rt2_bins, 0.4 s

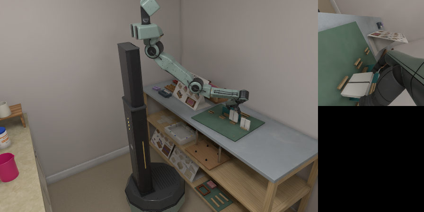R 630 -288 129, 47 11 -88, -22 98 1, 48, tips 20 10 149, 19 102 150, 8 52 79, -14 50 71. Base. Camera -575 -1562 1080, 35 81 -47, 91 -42 -5

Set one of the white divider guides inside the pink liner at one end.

0 128 128 129 128 128 128 181 128 128 128 128 128 128 128 129 127 128 129 126 128 128 128
